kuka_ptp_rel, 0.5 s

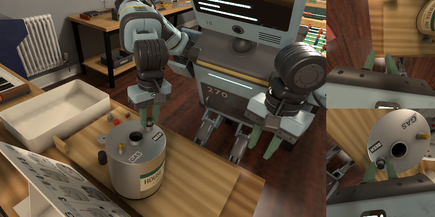R joints 167 21 -125 92 -48 77 166, 513 -118 1027, 0 0 -100, 92 -39 0, 29. L joints 151 39 -92 100 -65 102 -132, 476 184 1076, 0 0 -100, -27 -96 -1, 30. Torso joints 340. Base. Camera 889 169 1432, -67 -43 -61, -57 82 5

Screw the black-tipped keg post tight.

R: PTP_REL {A1 -8.37, A2 4.03, A3 12.10, A4 0.01, A5 -9.62, A6 7.52, A7 -16.41}
R: GRIP(31.8)
L: PTP_REL {A1 -0.02, A2 -0.10, A3 -0.01, A4 -0.11, A5 -0.01, A6 0.01, A7 -0.02}
